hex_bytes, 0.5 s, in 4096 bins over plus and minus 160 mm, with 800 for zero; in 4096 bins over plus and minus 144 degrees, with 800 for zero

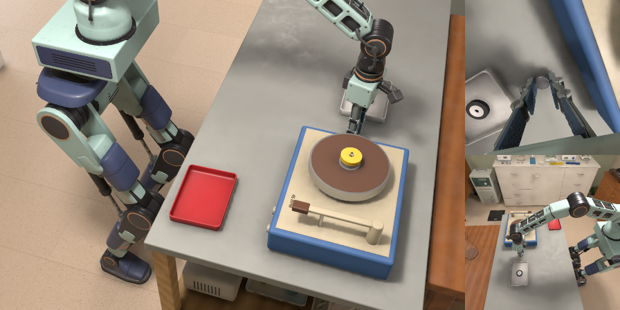R 322 1015 990, 0 100 -1, -52 -1 -85, 25. Base. Camera 1822, 1 75 66, 100 -1 0

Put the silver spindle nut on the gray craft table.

8037FE80F800800800B5C800800800
